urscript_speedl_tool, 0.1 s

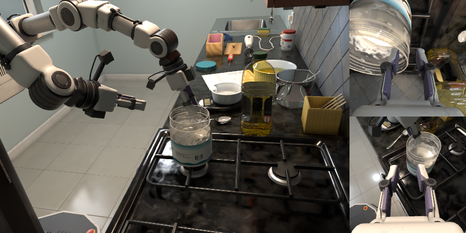R -131 304 639, 59 50 63, 73 0 -69, 34. L 23 398 765, 33 94 -8, 23 0 97, 31. Camera 567, -4 48 87, 100 9 0

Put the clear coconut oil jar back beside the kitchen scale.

speedl(in_tool([0.000, 0.000, 0.000, 0.00, 0.00, 0.00]), a=5) # right
rq_move(165) # right
speedl(in_tool([-0.001, -0.005, 0.003, 0.00, 0.00, 0.00]), a=5) # left
rq_move(173) # left
